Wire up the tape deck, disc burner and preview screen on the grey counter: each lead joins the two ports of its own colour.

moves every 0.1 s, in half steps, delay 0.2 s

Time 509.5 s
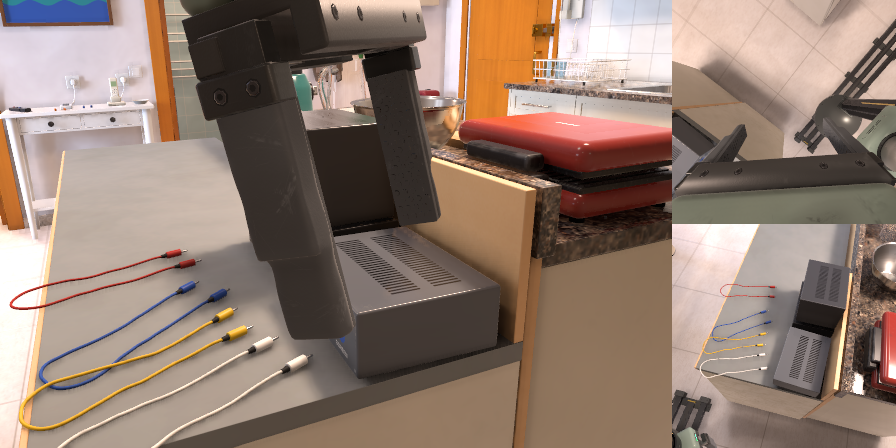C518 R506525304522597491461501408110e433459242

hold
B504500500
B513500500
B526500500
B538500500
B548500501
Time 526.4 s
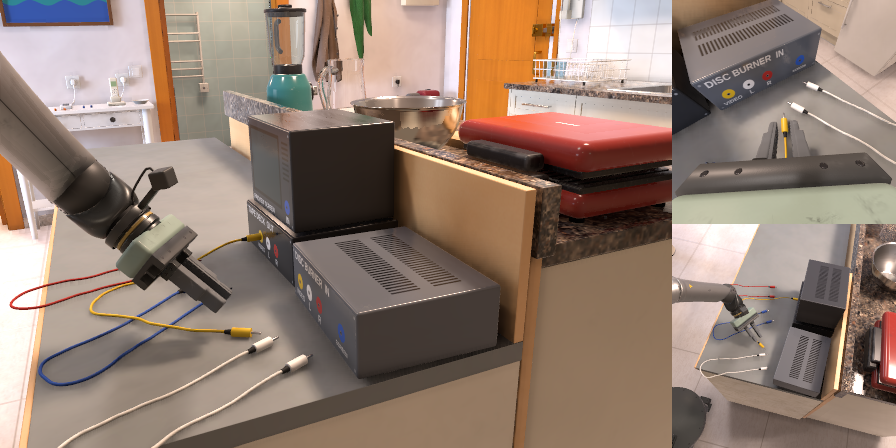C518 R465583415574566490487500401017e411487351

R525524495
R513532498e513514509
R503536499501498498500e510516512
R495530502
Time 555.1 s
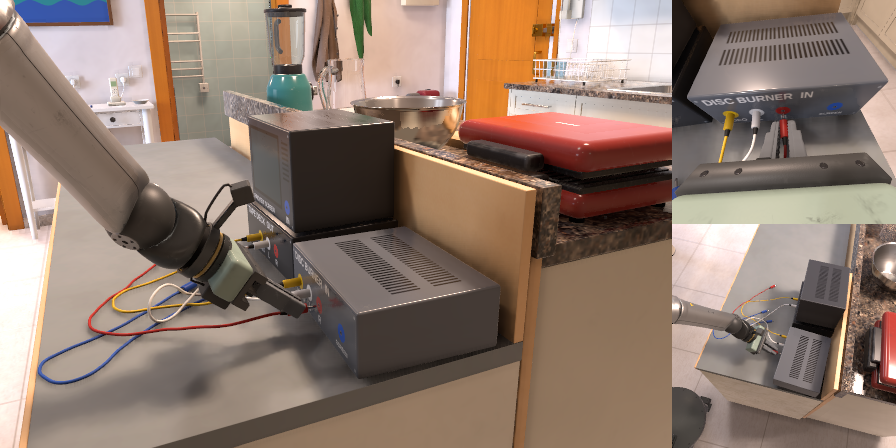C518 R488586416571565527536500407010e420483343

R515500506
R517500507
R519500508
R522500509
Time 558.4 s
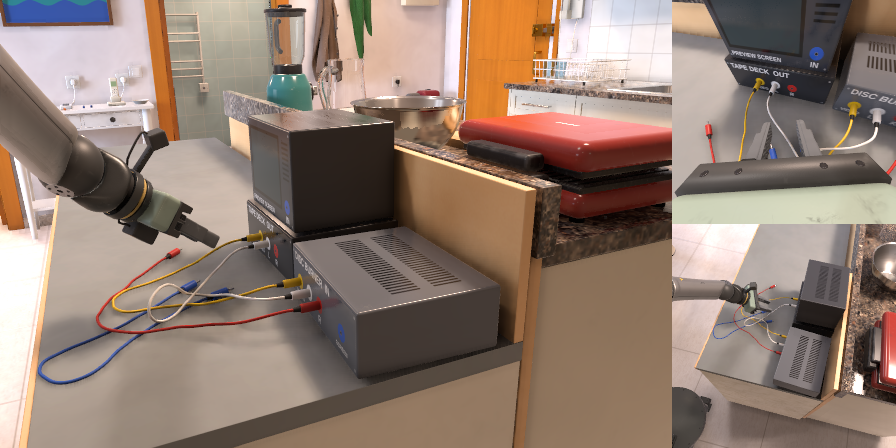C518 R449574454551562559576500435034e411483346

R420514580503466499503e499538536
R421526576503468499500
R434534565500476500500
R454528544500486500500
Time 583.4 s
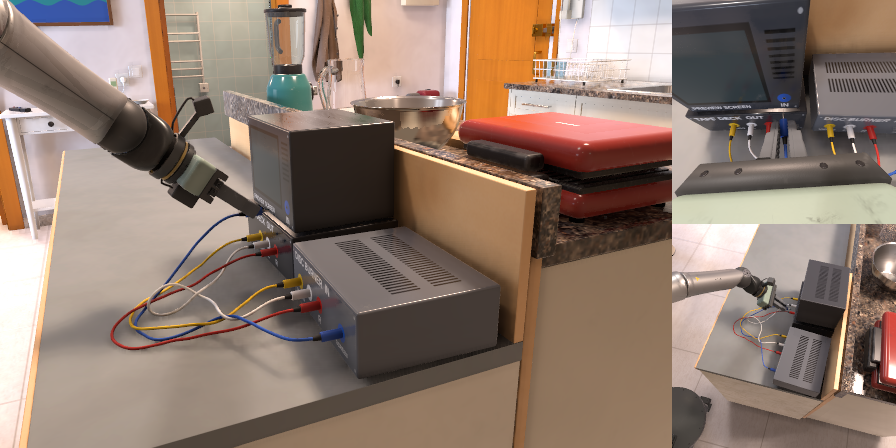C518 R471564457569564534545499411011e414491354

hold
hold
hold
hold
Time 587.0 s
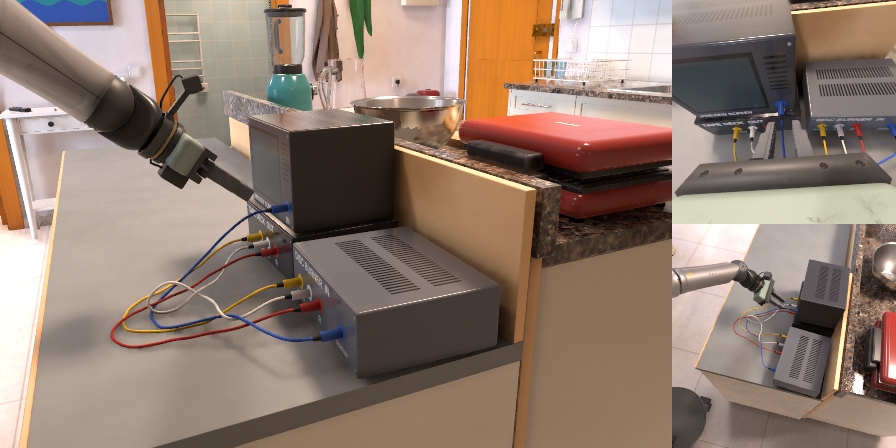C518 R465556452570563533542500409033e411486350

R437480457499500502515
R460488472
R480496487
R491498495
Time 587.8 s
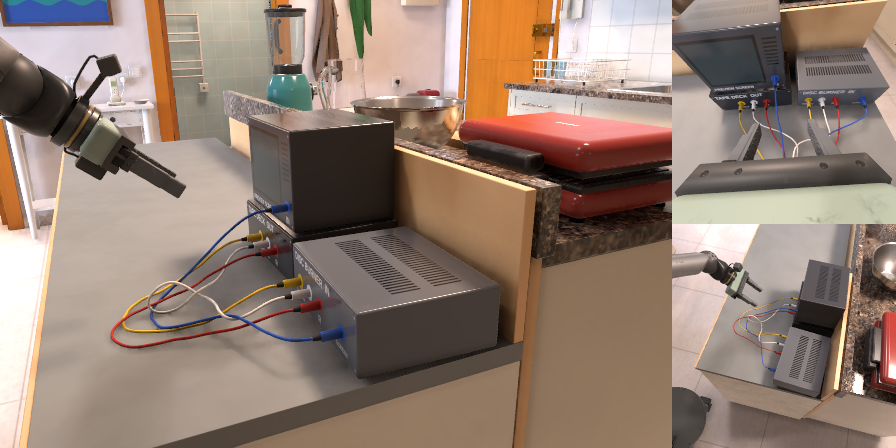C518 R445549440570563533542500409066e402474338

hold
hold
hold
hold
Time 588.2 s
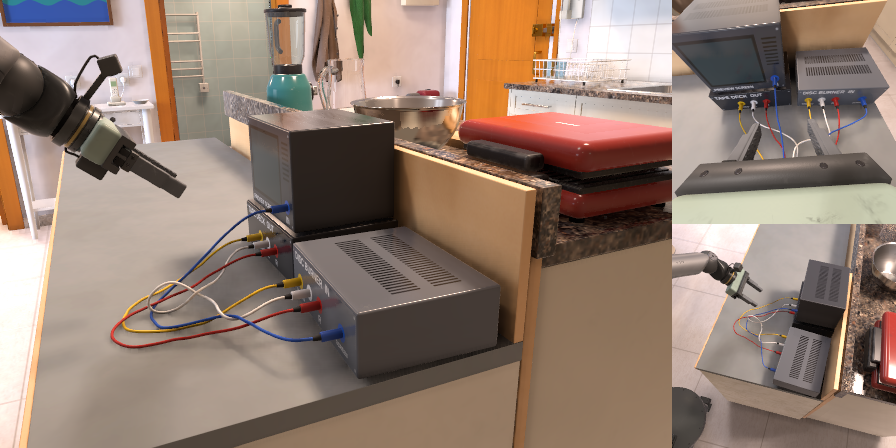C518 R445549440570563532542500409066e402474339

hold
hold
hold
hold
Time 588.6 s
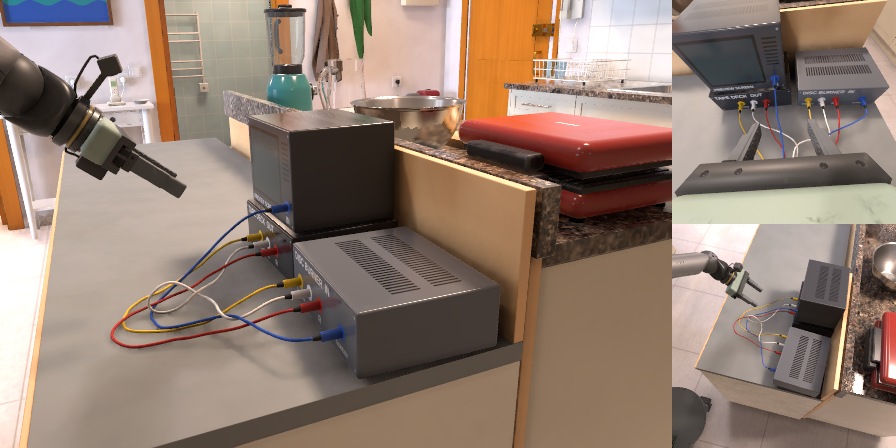C518 R446549440570563532542500409066e402474339

done
